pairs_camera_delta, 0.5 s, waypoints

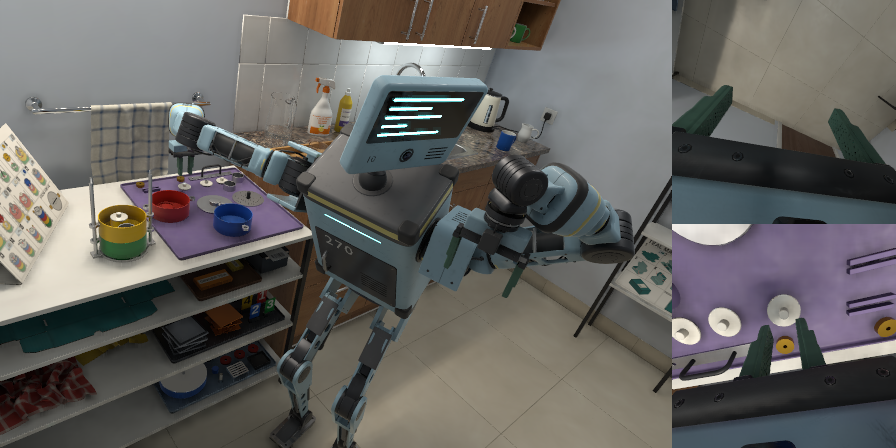R -565 -197 1789, -19 84 50, -75 20 -63, 27. L 274 100 925, -20 84 50, 82 42 -38, 110. Base. Camera 921, 20 -84 -50

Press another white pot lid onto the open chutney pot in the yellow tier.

R: position x=-9 y=+39 z=+24 rotation rx=+0.1 ry=+0.2 rz=+0.6 grip=+1 | L: position x=+0 y=+0 z=+0 | base forward=+0 left=+0 turn_left=+0.0
